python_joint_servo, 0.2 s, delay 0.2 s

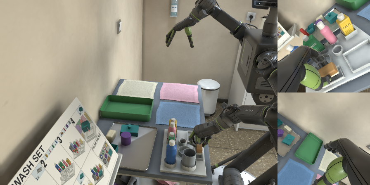R joints 121 15 -83 101 -94 96 -94, 426 27 437, 0 0 -100, 100 0 0, 96, tips 15 -12 123, 21 106 124, 4 106 125, -13 107 122, -28 104 102. L joints 45 92 -96 142 -3 -51 94, 300 316 70, 9 -1 -100, -100 -5 -9, 23, tips 15 -27 124, 23 -65 125, 6 -66 125, -10 -43 56, -22 -41 51. Torso joints 464. Base. Camera 422 1255 818, 15 -87 -47, -99 -17 1
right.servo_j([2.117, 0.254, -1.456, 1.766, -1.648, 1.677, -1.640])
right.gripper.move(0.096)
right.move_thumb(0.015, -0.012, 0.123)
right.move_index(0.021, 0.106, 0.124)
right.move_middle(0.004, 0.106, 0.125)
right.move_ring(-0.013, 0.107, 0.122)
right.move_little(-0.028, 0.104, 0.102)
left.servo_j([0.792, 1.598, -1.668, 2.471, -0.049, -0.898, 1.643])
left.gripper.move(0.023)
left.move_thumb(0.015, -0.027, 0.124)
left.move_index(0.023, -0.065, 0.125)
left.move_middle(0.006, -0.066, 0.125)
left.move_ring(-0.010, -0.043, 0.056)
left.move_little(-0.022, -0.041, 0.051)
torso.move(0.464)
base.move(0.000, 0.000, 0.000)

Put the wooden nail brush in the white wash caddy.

left.servo_j([0.771, 1.572, -1.684, 2.438, -0.092, -0.902, 1.666])
left.gripper.move(0.009)
left.move_thumb(0.016, -0.041, 0.121)
left.move_index(0.022, -0.057, 0.123)
left.move_middle(0.006, -0.060, 0.123)
left.move_ring(-0.011, -0.043, 0.056)
left.move_little(-0.021, -0.041, 0.052)
